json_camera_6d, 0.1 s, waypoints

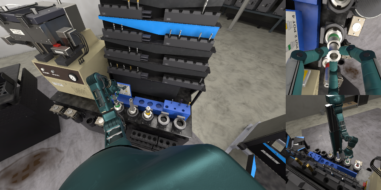R -208 20 743, 0 62 79, -59 63 -50, 26, tips 0 -20 152, 19 11 152, -18 11 152. Base. Head -35 52. Camera 835, 0 -61 -79
{"arm": {"position": [-0.208, 0.020, 0.743], "rotation": [0.805, 0.467, -0.367, -0.594, 0.634, -0.495], "gripper": 0.026, "thumb": [0.000, -0.020, 0.152], "index": [0.019, 0.011, 0.152], "middle": [-0.018, 0.011, 0.152]}, "base": [0.000, 0.000, 0.000], "head": [-0.612, 0.910]}

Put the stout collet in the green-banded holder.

{"arm": {"position": [-0.208, 0.027, 0.752], "rotation": [0.799, 0.474, -0.371, -0.601, 0.631, -0.490], "gripper": 0.011, "thumb": [0.000, -0.012, 0.149], "index": [0.008, 0.005, 0.147], "middle": [-0.006, 0.004, 0.146]}, "base": [0.000, 0.000, 0.000], "head": [-0.609, 0.910]}
